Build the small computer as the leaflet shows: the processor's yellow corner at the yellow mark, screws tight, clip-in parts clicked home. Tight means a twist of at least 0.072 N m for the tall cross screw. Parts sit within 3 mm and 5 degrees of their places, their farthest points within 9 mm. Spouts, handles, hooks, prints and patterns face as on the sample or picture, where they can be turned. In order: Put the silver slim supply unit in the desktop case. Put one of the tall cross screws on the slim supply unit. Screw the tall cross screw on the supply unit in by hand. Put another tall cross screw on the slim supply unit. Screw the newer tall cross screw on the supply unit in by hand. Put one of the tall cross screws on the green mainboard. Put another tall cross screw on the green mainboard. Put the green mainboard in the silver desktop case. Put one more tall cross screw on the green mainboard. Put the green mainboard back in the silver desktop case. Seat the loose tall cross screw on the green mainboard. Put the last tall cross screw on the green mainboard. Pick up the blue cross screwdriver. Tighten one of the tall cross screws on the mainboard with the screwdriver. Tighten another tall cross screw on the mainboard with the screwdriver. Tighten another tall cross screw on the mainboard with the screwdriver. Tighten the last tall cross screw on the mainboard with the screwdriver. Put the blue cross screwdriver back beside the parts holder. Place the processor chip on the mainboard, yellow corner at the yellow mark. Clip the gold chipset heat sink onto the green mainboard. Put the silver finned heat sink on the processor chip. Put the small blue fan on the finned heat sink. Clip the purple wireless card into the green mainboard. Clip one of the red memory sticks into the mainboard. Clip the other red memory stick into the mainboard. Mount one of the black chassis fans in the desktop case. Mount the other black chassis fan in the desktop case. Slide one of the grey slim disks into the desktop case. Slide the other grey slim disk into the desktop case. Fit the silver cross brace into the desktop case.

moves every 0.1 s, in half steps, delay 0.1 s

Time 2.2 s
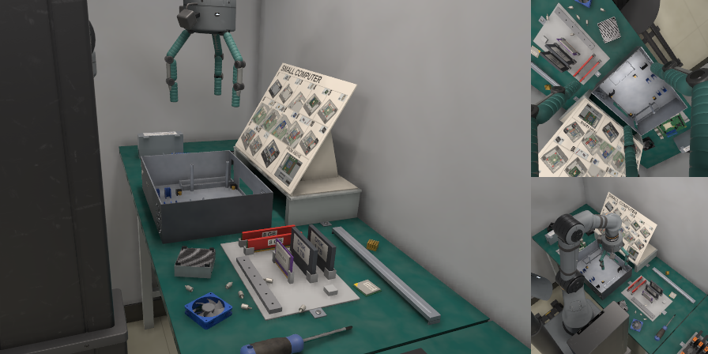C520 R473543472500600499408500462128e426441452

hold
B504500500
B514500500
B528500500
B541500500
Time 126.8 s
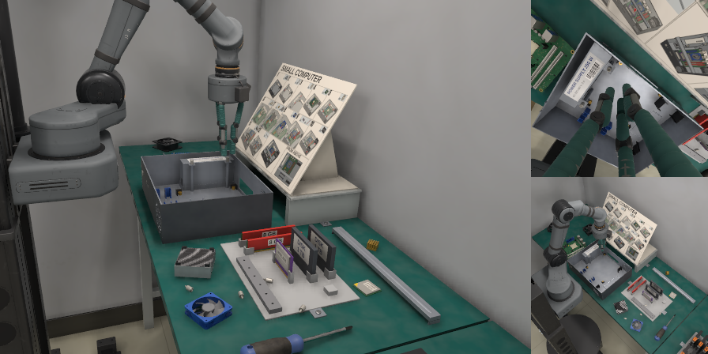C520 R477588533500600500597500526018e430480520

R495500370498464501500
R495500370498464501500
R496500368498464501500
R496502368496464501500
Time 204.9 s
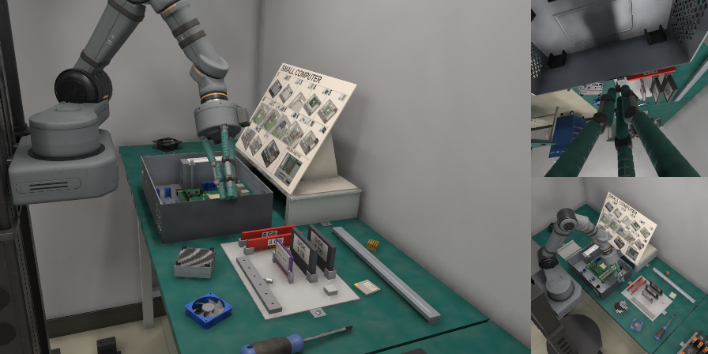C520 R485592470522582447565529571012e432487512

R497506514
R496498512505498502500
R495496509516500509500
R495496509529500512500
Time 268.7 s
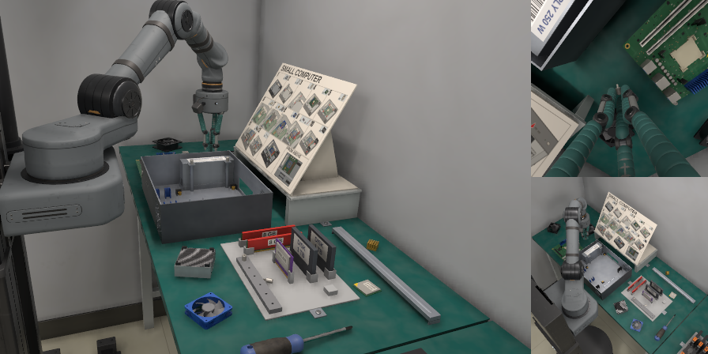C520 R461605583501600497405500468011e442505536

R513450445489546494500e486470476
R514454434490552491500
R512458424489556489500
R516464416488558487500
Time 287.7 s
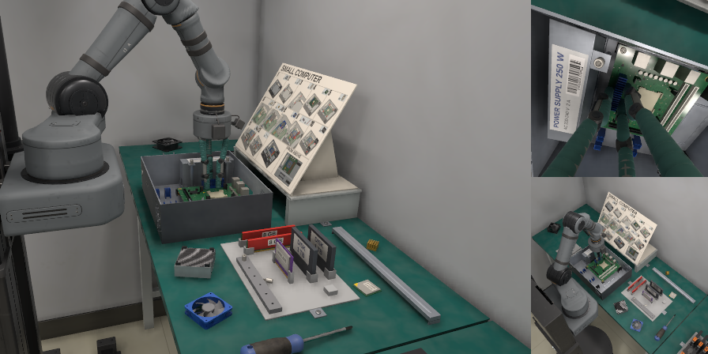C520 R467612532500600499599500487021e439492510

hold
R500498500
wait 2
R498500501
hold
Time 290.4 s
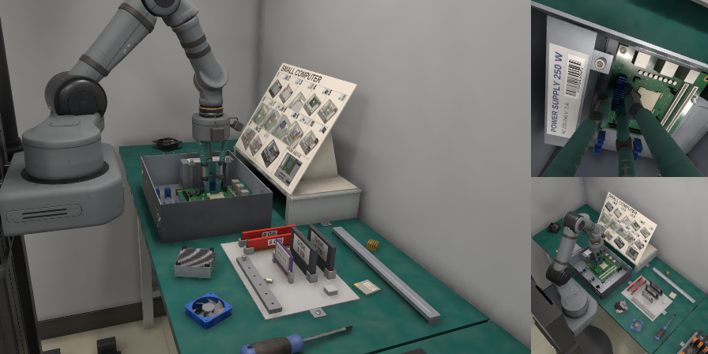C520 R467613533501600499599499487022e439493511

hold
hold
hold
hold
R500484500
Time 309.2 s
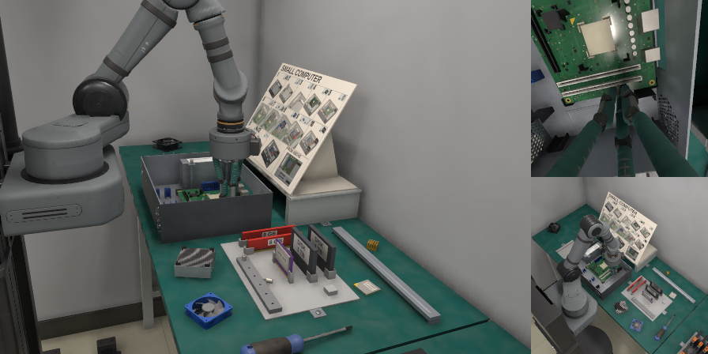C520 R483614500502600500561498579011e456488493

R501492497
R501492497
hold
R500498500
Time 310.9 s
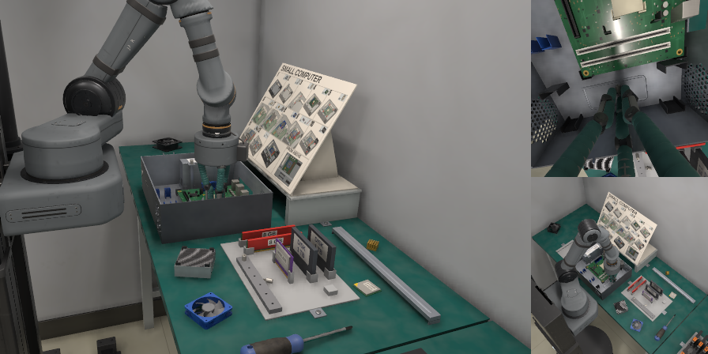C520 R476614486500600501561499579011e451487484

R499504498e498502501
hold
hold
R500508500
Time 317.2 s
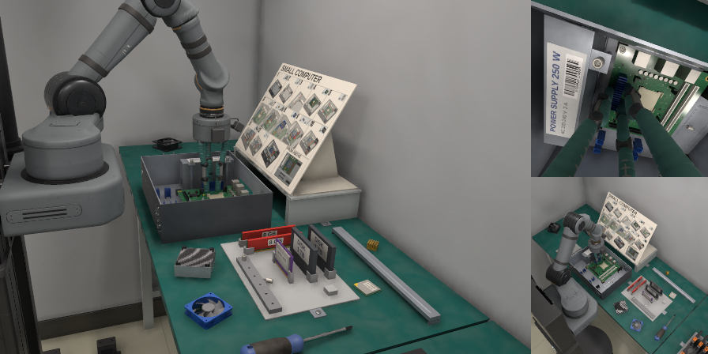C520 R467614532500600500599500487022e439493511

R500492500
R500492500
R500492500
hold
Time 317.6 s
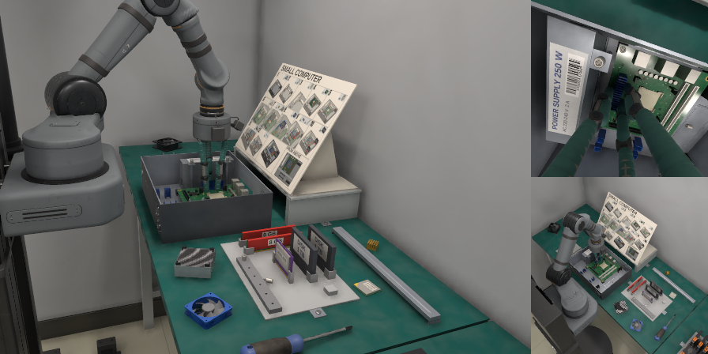C520 R467613532500600500599500487021e439493510

R502492499
hold
hold
R500498500
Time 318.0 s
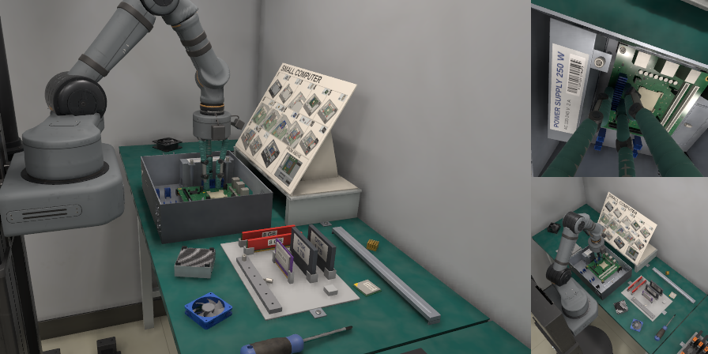C520 R467612532500600500599500486021e438492510

hold
R500496500
R498490501500498500500
R497482499
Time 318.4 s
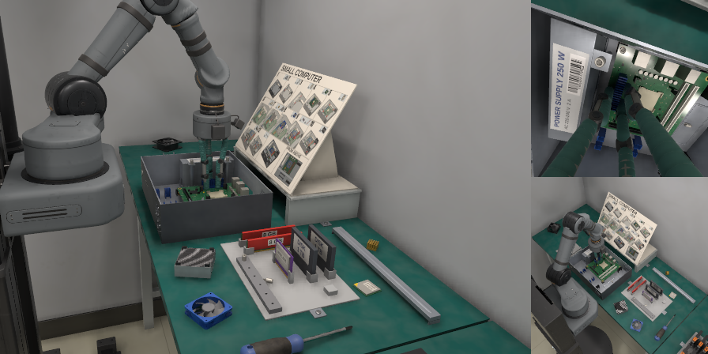C520 R467612532500600500599500486021e438492510

R497474499
R497472499
R497470499
R497468499
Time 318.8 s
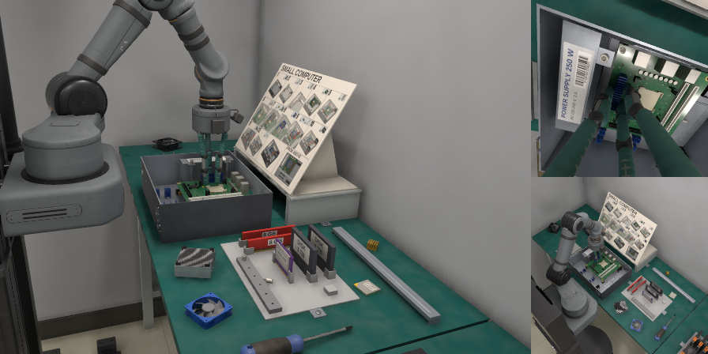C520 R466607532500600500599500487021e436489508

R499466496
R499470496
R499480498
hold
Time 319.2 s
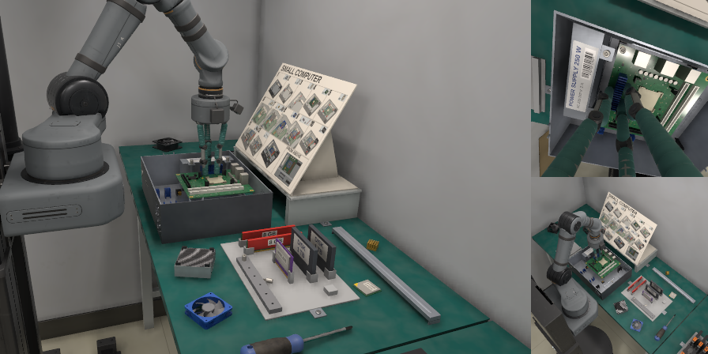C520 R466600532500600500599500487021e433486506

hold
hold
hold
R501478497499500498500
R501458497
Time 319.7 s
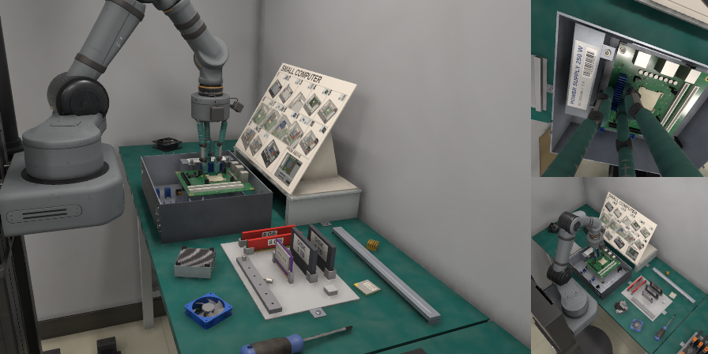C520 R466600532500600500599500487021e433486505

R499446498
R498444501
R493448509
R485456521
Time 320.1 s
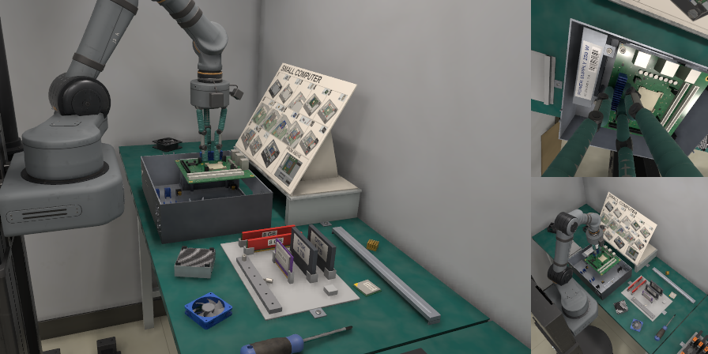C520 R466590532500600500599500487021e428482502

R465468546
R447480573
R430488595
R423492604e464520549
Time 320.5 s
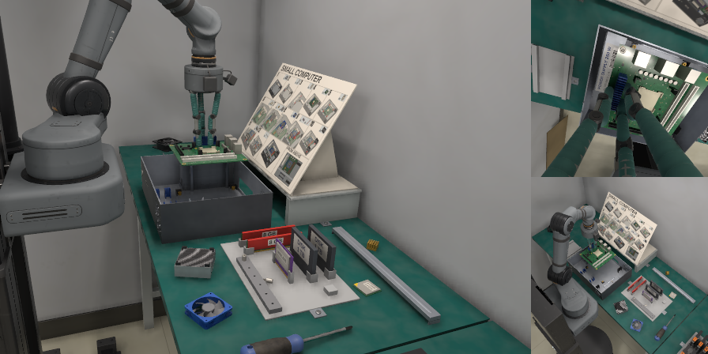C520 R459583541500600500599500487021e423482504

R420494607e465522553
R421494605e470526555
R432500594e476526553
R440506582503500501500e481528549
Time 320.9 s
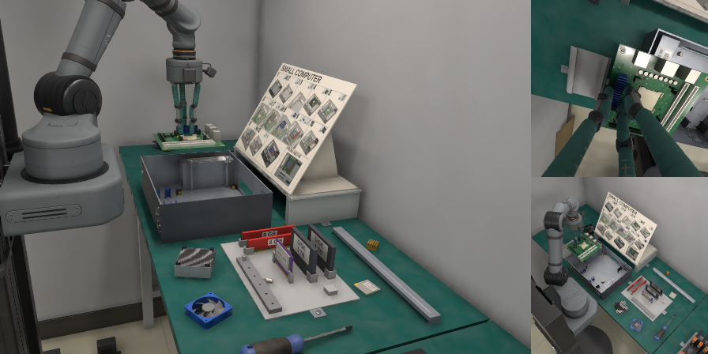C520 R443581563501600499599499487021e416487516

R447512573e482530546
R451520567
R456532561
R461542554
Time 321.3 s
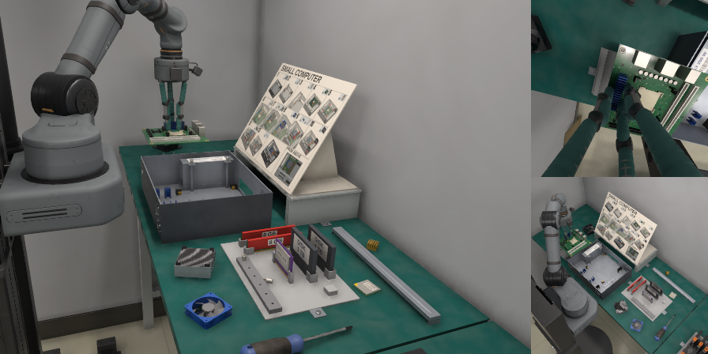C520 R430584579500600500599500487021e413493526

R470550544
R477554535
R483562526
R490566517
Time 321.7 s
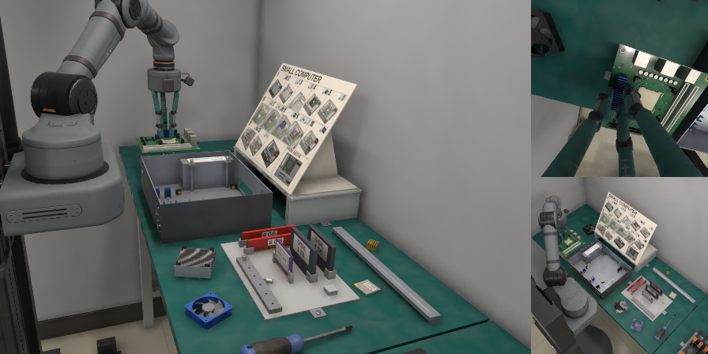C520 R423594589500600500599500487021e410502535

R495558509
R499546503
R502524499
hold
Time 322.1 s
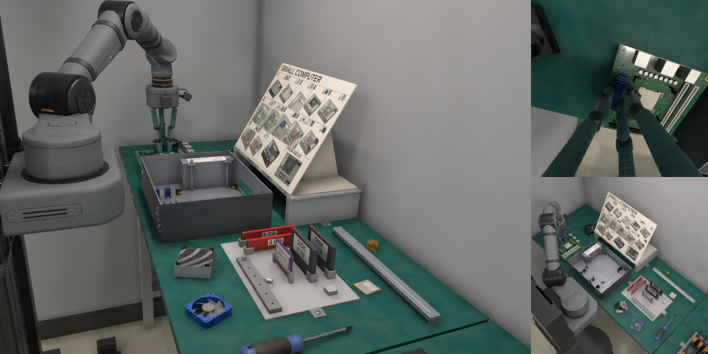C520 R421607592500600500599500487021e410509540

hold
hold
R501514502
R500528504
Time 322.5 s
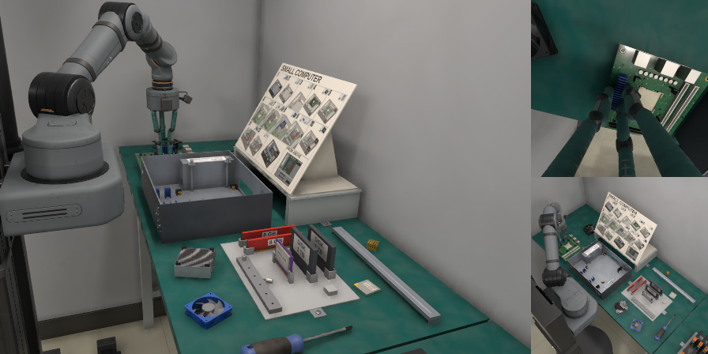C520 R421608592500600501599500487021e410509540

R499528503
R500516500
R501506497
hold
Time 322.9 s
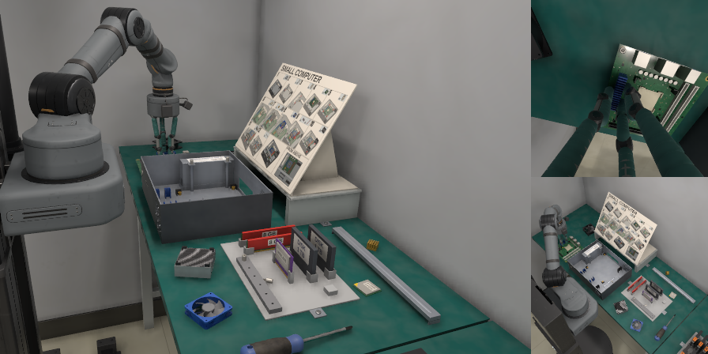C520 R421613593500600500599500487021e410512542

R500500500
hold
R500500500500500500510
R500500500500500500509
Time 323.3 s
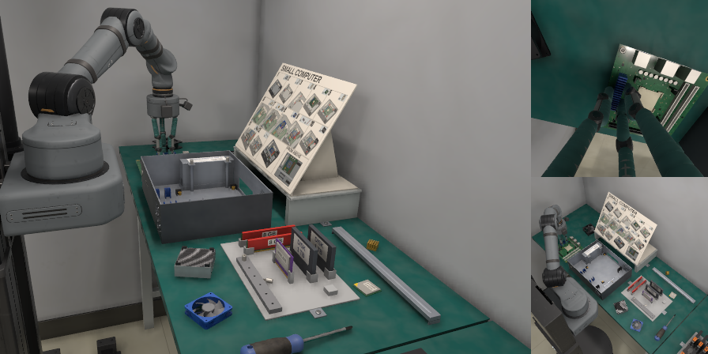C520 R421614593501600500599499487021e410512542

hold
hold
hold
hold
R500484500
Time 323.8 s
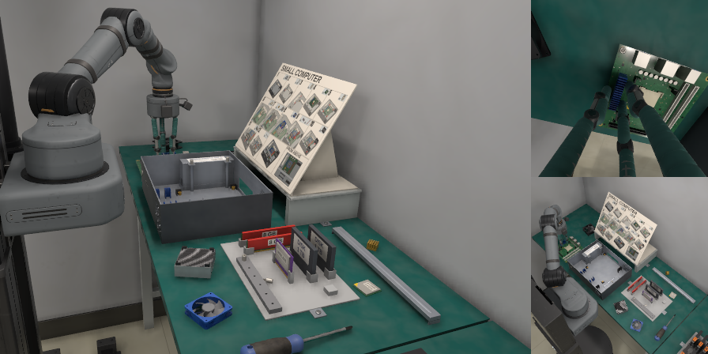C520 R421614593501600500599499487031e410512542

R500466500500498500488
R501450497500496500500
R504444490500492500500
R511438478500488500500
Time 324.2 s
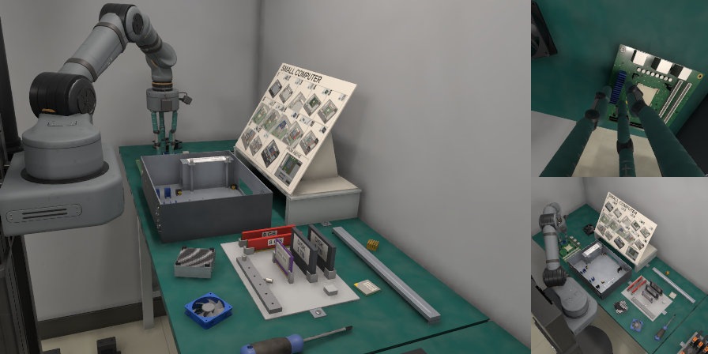C520 R421607592501600500599499488027e410509540

R515438468500484500500
R523446454498480501500
R528456446498478501500
R535466436498478501500
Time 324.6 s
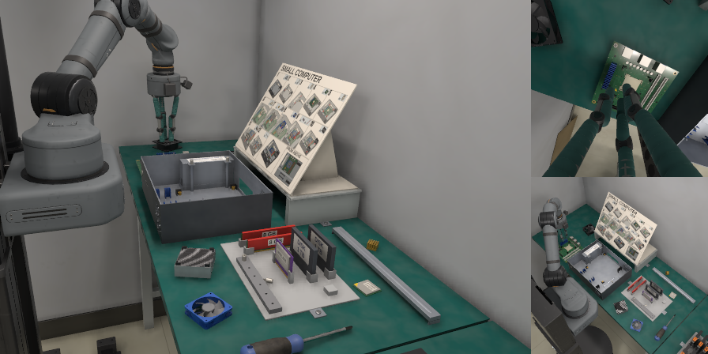C520 R425595586501600501600499500019e411499533

R539472426500478500500
R543480414498476501500
R546486406498474501500
R551492397497472499500
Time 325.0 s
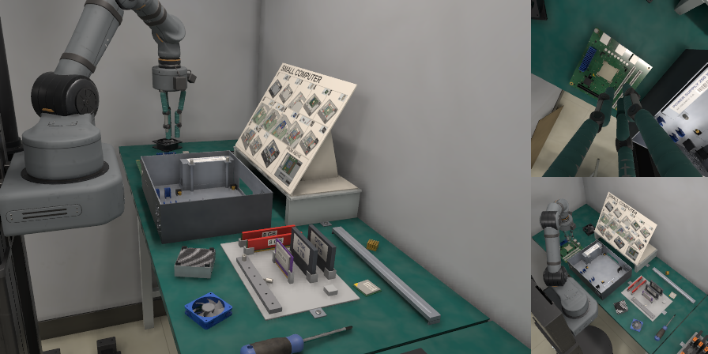C520 R433588570500600501599500517019e413489521

R555496391497472499500
R558500386497472499500e512476439
R561504383498470501500
R558504382497468499500
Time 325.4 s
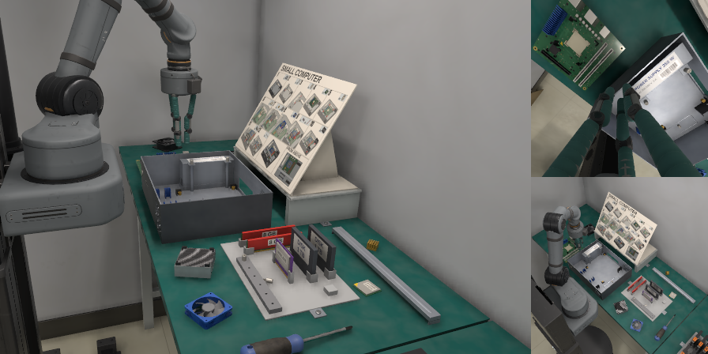C520 R444587548500600501593499537019e416482506

R562504380497470499500
R562504380497470499500
R562504380497470499500
R560504381497468499500
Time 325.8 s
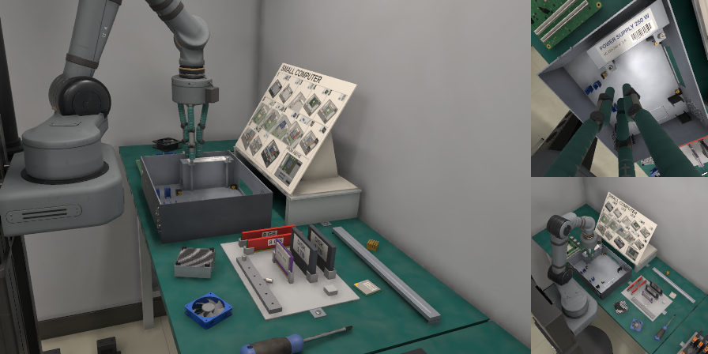C520 R457588522500600501582499557019e420478494

R560504381497468499500
R562504380496470500500
R562504380496470500500
R561504378497470499500
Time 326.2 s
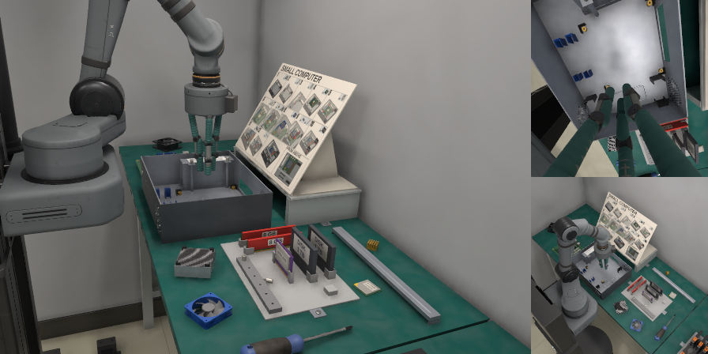C520 R469589498500600501567499575019e427476486

R561504378498470501500
R561504378498468501500
R562506380497468499500
R556512387497470499500
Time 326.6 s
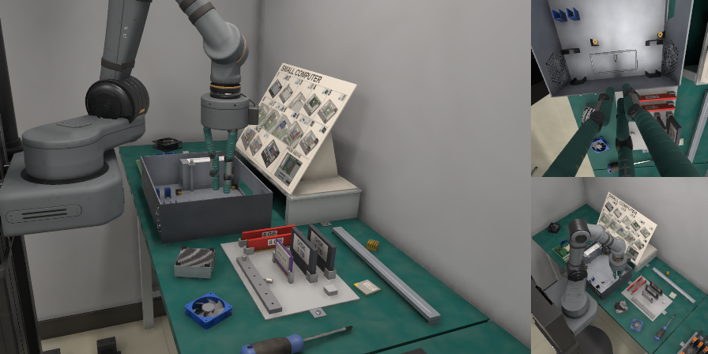C520 R482590472499600501548499588019e440477477

R549520396497472499500e565520452
R544528411497474499500e559522455
R536536428497476499500e559522453
R529544443497478499500e554522457
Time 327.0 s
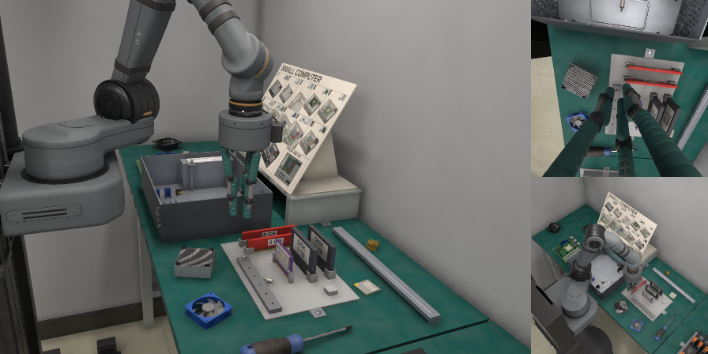C520 R493594451499600501529499596019e455480466

R522552459497482499500e550524463
R512548476499486498500
R504542490499490498500
R501524497
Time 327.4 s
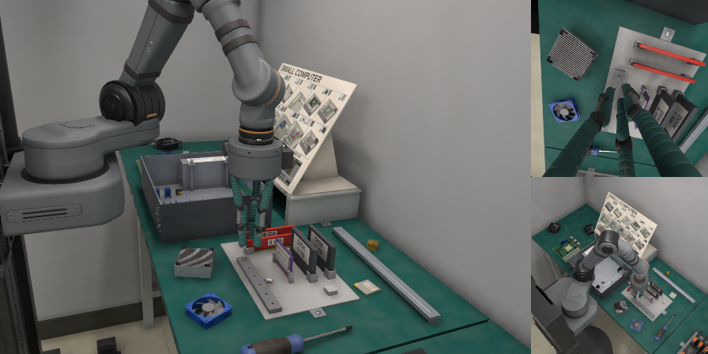C520 R498604441499600501515499599019e466485457

hold
hold
hold
R494510507
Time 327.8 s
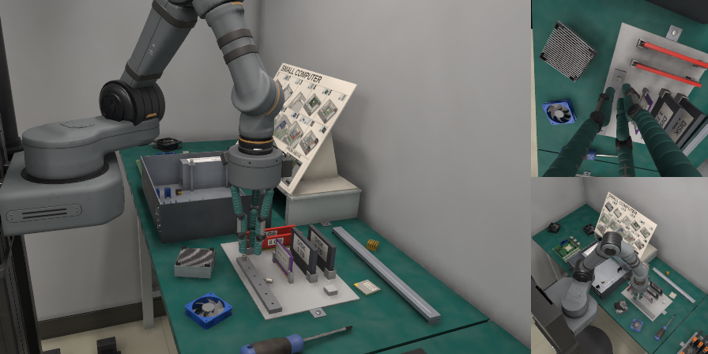C520 R498607441499600500513500599019e468486456

R488518513499500498500
R488524513
R494526507
R499524503
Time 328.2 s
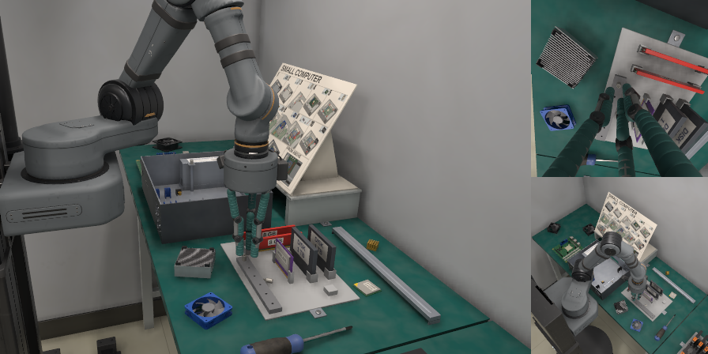C520 R497610443500600500513500599019e468487457

R500518500
R498510501
hold
hold
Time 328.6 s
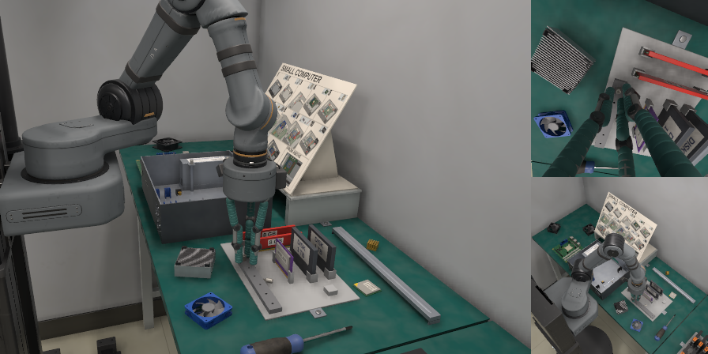C520 R496614443500600500513500599019e470490456

R502498499498502501491
hold
R500500500500500500500
hold
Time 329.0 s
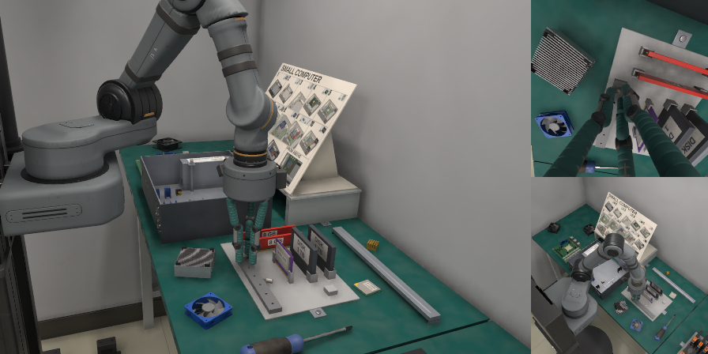C520 R496614443500600499514501599013e470490456

hold
R500500500500500500497
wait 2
R500486500
R501470502
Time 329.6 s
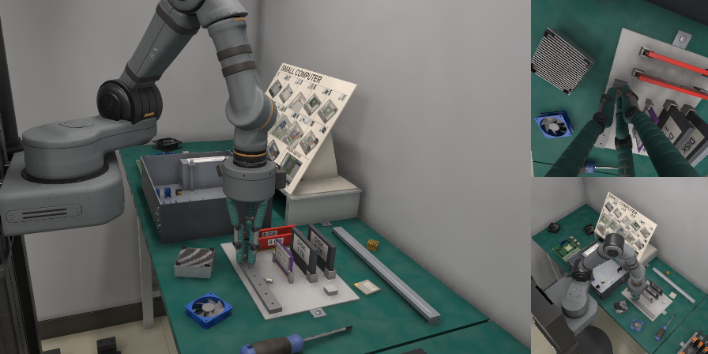C520 R496614443500600500514500599012e470490456

R499452507
R496442512501498502500
R492440523
R490444534501498502500
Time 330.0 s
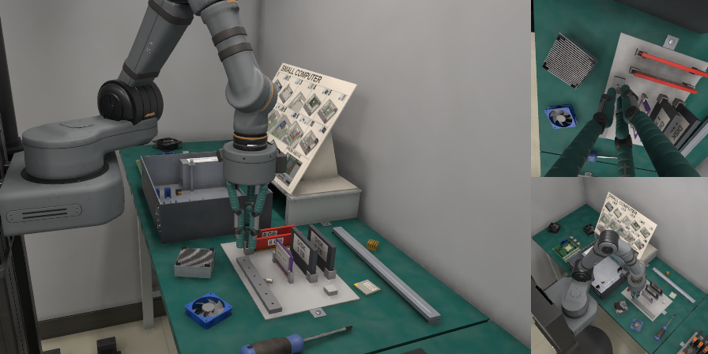C520 R496605444500600500513500599012e464484460

R484452547503496503500
R480458558
R477466567501498504500
R474472580501496504500
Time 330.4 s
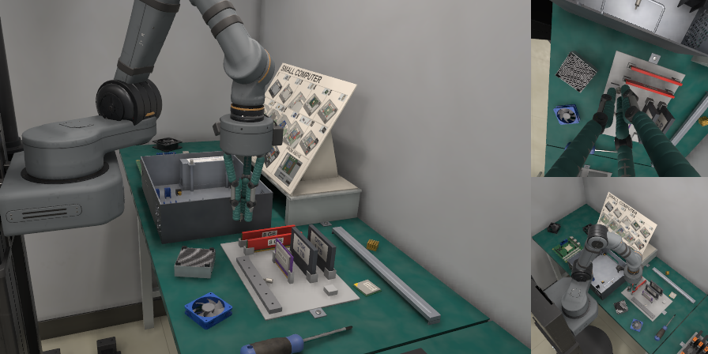C520 R493594454499600501511499599012e454479468

R467476595501496504500
R463480607503496503500
R459488618503496503500
R458494625504496505500
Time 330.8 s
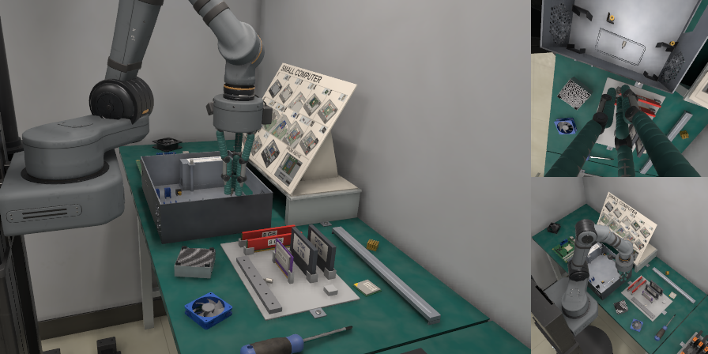C520 R486589473497600501509499600012e444477477

R456496627504496505500
R457498629504496505500
R456500627503496503500
R455500628506496504500
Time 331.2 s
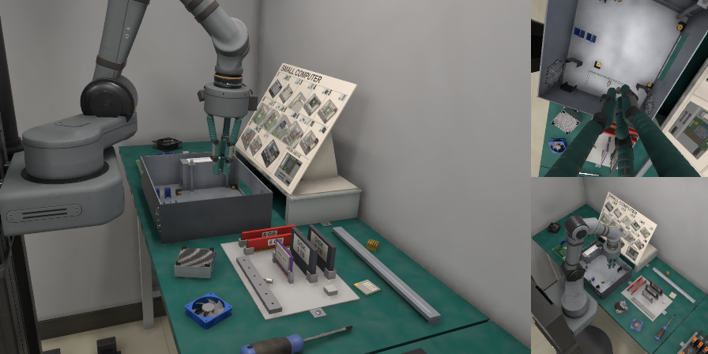C520 R476588499494600502506498600012e437477486

R456498627506496504500
R456498627506496504500
R457500629505496502500e489520558
R457500629505496502500e490524562
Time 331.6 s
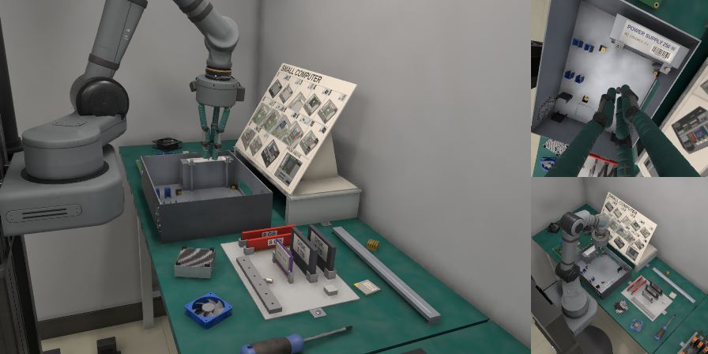C520 R466587526491600503503497600012e434479497

R457500629506496504500e493528563
R458500627506496504500e498528564
R464508614505496502500
R470518596505496502500
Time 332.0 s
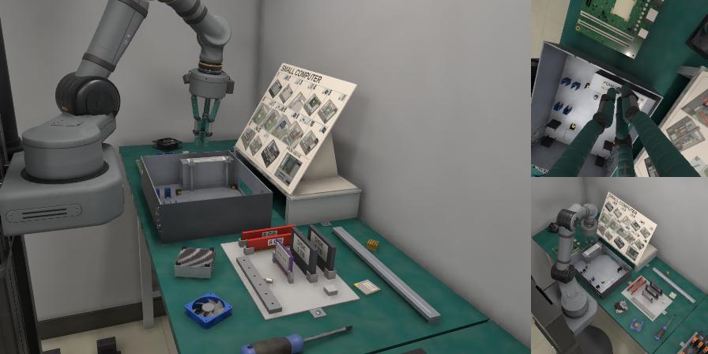C520 R457587553489599505500495600012e432485511

R481534566
R492550538505498502500
R500570515
R504582505
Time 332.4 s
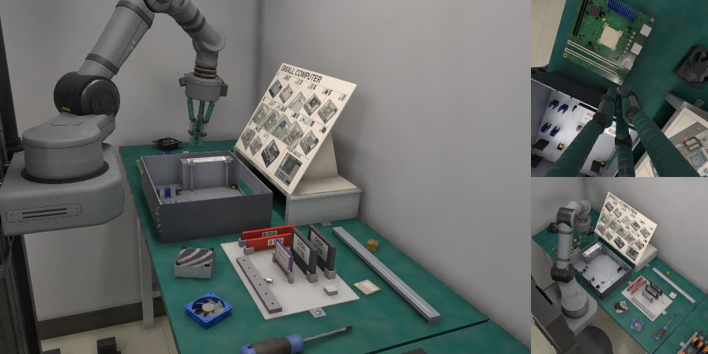C520 R451594568487599506498494600012e433492521

R504572500
R504552499502498499500
R503526497
R502508499
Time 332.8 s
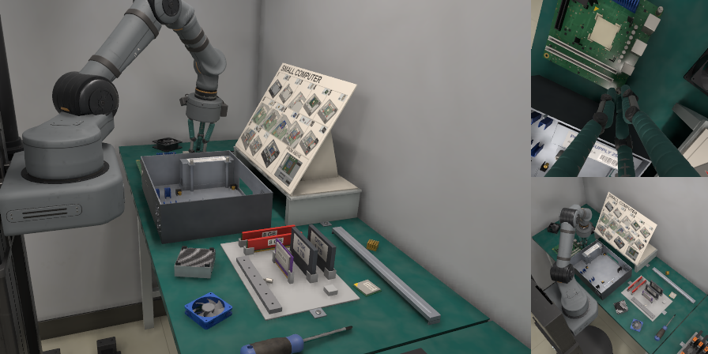C520 R451608568486599506497493600012e437498526

hold
hold
R505504496
R507506491501502502500
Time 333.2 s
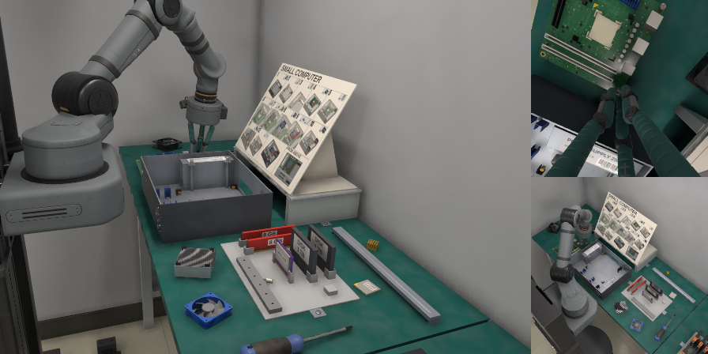C520 R451609568487599507496493600012e437498526

R506508489
R504508490
R502504495
hold
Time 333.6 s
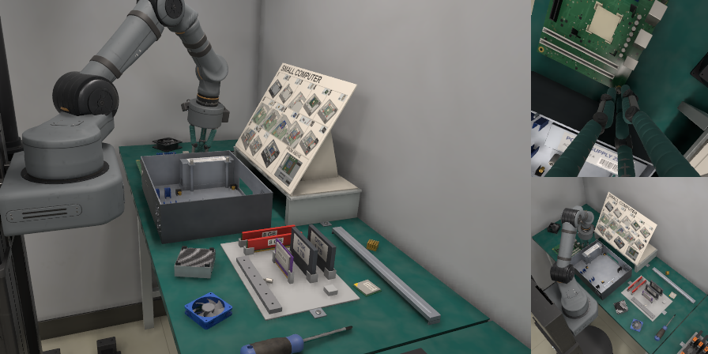C520 R453611566486599507497492600012e438498526

hold
R500500500
hold
R499504498
R499506498502498499500
R500506500
